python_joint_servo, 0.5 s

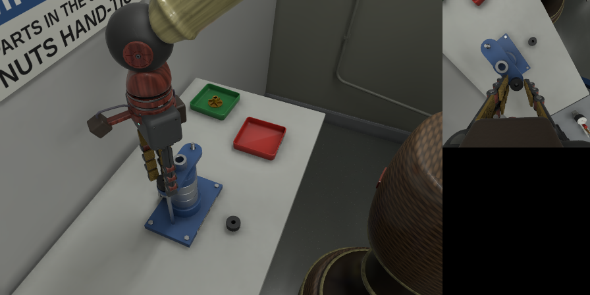R joints -40 25 25 75 0 54 154, 535 433 173, 0 1 -100, -92 40 0, 38. Torso joints 261. Camera 229 692 670, 39 -56 -73, -82 -57 0
arm.servo_j([-0.706, 0.433, 0.439, 1.307, 0.007, 0.947, 2.685])
arm.gripper.move(0.038)
torso.move(0.261)

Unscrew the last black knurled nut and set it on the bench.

arm.servo_j([-0.706, 0.433, 0.439, 1.307, 0.006, 0.948, 2.926])
arm.gripper.move(0.027)
